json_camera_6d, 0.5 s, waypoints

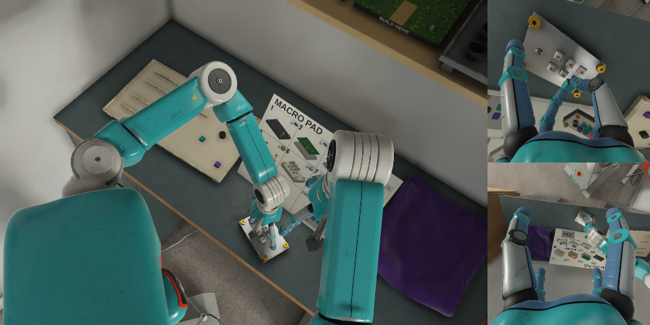R 136 98 736, -4 48 88, -26 -85 46, 126, tips 0 -73 123, 72 0 123, 0 72 123, -72 0 123. L 58 169 1251, -5 48 88, -95 26 -19, 11, tips 0 12 122, 80 0 120, 0 -12 122, -80 0 120. Base. Camera 1245, 4 -48 -88
{"right": {"position": [0.136, 0.098, 0.736], "rotation": [-0.966, 0.205, -0.159, -0.256, -0.853, 0.456], "gripper": 0.126, "thumb": [0.000, -0.073, 0.123], "index": [0.072, 0.000, 0.123], "middle": [0.000, 0.072, 0.123], "ring": [-0.072, 0.000, 0.123]}, "left": {"position": [0.058, 0.169, 1.251], "rotation": [0.317, 0.838, -0.444, -0.947, 0.256, -0.191], "gripper": 0.011, "thumb": [0.000, 0.012, 0.122], "index": [0.080, 0.000, 0.120], "middle": [0.000, -0.012, 0.122], "ring": [-0.080, 0.000, 0.120]}, "base": [0.000, 0.000, 0.000]}

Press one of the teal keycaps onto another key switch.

{"right": {"position": [0.136, 0.098, 0.736], "rotation": [-0.966, 0.205, -0.159, -0.256, -0.853, 0.456], "gripper": 0.126, "thumb": [0.000, -0.073, 0.123], "index": [0.072, 0.000, 0.123], "middle": [0.000, 0.072, 0.123], "ring": [-0.072, 0.000, 0.123]}, "left": {"position": [0.066, 0.179, 1.258], "rotation": [0.316, 0.837, -0.446, -0.948, 0.257, -0.188], "gripper": 0.000, "thumb": [0.000, 0.003, 0.117], "index": [0.080, 0.000, 0.120], "middle": [0.000, 0.002, 0.115], "ring": [-0.080, 0.000, 0.120]}, "base": [0.000, 0.000, 0.000]}
